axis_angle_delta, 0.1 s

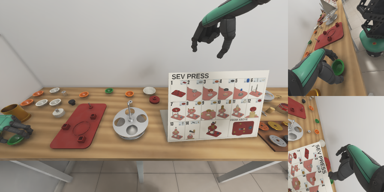R 483 -206 349, 21 -22 -95, 76 65 2, 43, tips 15 7 124, 15 87 125, 7 44 75, -10 40 66, -21 39 59. L 356 563 24, 0 -2 -100, -34 94 -2, 65, tips 15 -7 124, 24 -87 126, 6 -87 125, -10 -40 66, -21 -39 60. Base. Head 0 32. Camera 149 0 436, 77 0 -64, 0 -100 0

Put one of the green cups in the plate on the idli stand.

right position: 0.3 -1.0 -1.4; rotation: -0.76 -0.64 0.10 1.8; gripper: 4.3; thumb: 0.0 0.0 0.0; index: 0.0 0.0 0.0; middle: 0.0 0.0 -0.1; ring: 0.0 0.0 0.0; little: 0.0 0.0 0.0
left position: 0.0 0.0 0.0; gripper: 6.5; thumb: 0.0 0.0 0.0; index: 0.0 0.0 0.0; middle: 0.0 0.0 0.0; ring: 0.0 0.0 0.0; little: 0.0 0.0 -0.1
base: 0.0 0.0 0.0
